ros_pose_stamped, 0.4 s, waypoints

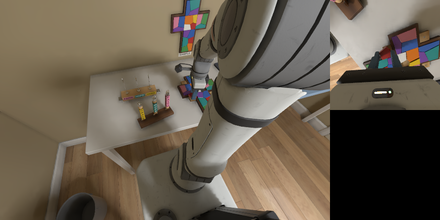R 356 -136 51, 0 1 -100, 95 -32 0, 32. Camera -8 128 527, 54 -18 -82, -31 -95 0
pose: {position: {x: 0.3563, y: -0.1356, z: 0.0508}, orientation: {x: -0.813, y: -0.582, z: -0.003, w: 0.001}}
gripper: {position: 0.0324}

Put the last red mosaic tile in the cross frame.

pose: {position: {x: 0.3973, y: -0.2143, z: 0.0462}, orientation: {x: -0.828, y: -0.561, z: 0.001, w: 0.000}}
gripper: {position: 0.0270}
